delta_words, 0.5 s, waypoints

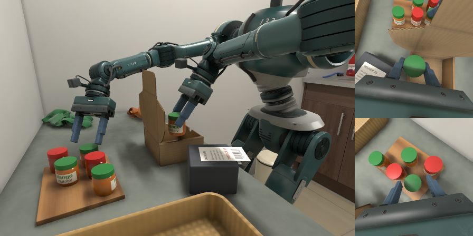R -255 224 545, -12 83 -55, -98 -1 20, 64. L -5 178 572, -54 82 -18, -31 1 95, 49. Base. Camera 313, 0 29 96, 100 1 0

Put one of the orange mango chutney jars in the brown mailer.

R right 0 L left 25 down 7 away 44 ccw 5 close 11 B500500500
